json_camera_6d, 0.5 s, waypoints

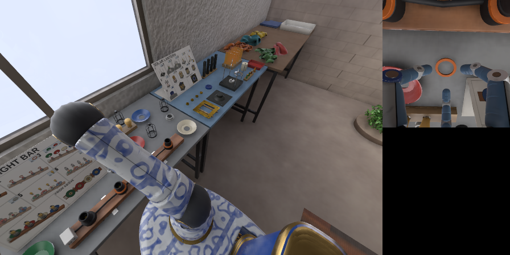R -382 189 809, -1 65 76, -92 29 -26, 61, tips 0 -39 140, 33 19 140, -33 20 140. Base. Camera 1600, 0 -65 -76
{"arm": {"position": [-0.382, 0.189, 0.809], "rotation": [0.390, 0.704, -0.594, -0.921, 0.294, -0.256], "gripper": 0.061, "thumb": [0.000, -0.039, 0.140], "index": [0.033, 0.019, 0.140], "middle": [-0.033, 0.020, 0.140]}, "base": [0.000, 0.000, 0.000]}

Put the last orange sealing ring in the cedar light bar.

{"arm": {"position": [-0.384, 0.214, 0.838], "rotation": [0.390, 0.704, -0.594, -0.921, 0.294, -0.256], "gripper": 0.061, "thumb": [0.000, -0.039, 0.140], "index": [0.033, 0.019, 0.140], "middle": [-0.034, 0.019, 0.141]}, "base": [0.000, 0.000, 0.000]}
